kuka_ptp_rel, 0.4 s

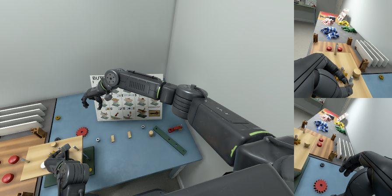R joints 61 5 -72 59 89 -48 -28, 545 132 277, -15 23 -96, 36 92 16, 46, tips 13 10 104, 20 68 105, 5 69 105, -9 34 55, -18 33 50. L joints -25 4 -9 124 -50 -69 131, 389 281 222, 78 3 -63, 10 -99 8, 1, tips 13 -29 105, 14 -48 105, 6 -38 52, -8 -36 47, -18 -35 42. Torso joints 926. Base. Camera 126 -18 810, 60 -15 -79, -25 -97 0

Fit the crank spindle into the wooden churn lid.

R: PTP_REL {A1 0.00, A2 -0.03, A3 0.01, A4 -0.06, A5 0.02, A6 -0.01, A7 -0.04}
R: GRIP(45.4)
L: PTP_REL {A1 -0.20, A2 -0.18, A3 0.01, A4 -0.98, A5 -0.50, A6 0.82, A7 0.87}
L: GRIP(0.3)
L: SET_thumb({thumb_x -1.6, thumb_y 8.0, thumb_z 2.3})
L: SET_index({index_x -1.5, index_y -7.1, index_z 2.7})
